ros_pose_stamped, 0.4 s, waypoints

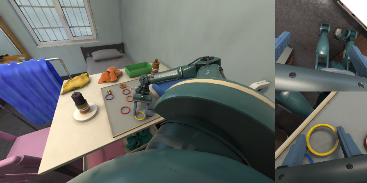R 282 -320 33, -32 63 -71, 89 45 0, 57. L 351 225 343, 0 0 -100, 0 -100 0, 110. Base. Head -50 41. Camera 84 -65 491, 49 -58 -65, -76 -65 0
right_pose: {position: {x: 0.2818, y: -0.3203, z: 0.0326}, orientation: {x: -0.486, y: -0.786, z: -0.199, w: 0.326}}
right_gripper: {position: 0.0567}
left_pose: {position: {x: 0.3509, y: 0.2246, z: 0.3433}, orientation: {x: -1.000, y: 0.000, z: 0.000, w: 0.000}}
left_gripper: {position: 0.1100}
base: {forward: 0.0000, left: 0.0000, turn_left: 0.000}
head: {pan: -0.868, tilt: 0.711}

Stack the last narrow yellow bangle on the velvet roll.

right_pose: {position: {x: 0.3764, y: -0.2541, z: 0.1200}, orientation: {x: -0.647, y: -0.663, z: -0.264, w: 0.271}}
right_gripper: {position: 0.0507}
left_pose: {position: {x: 0.3506, y: 0.2249, z: 0.3434}, orientation: {x: -1.000, y: 0.000, z: 0.000, w: 0.000}}
base: {forward: 0.0000, left: 0.0002, turn_left: 0.000}
head: {pan: -0.866, tilt: 0.711}
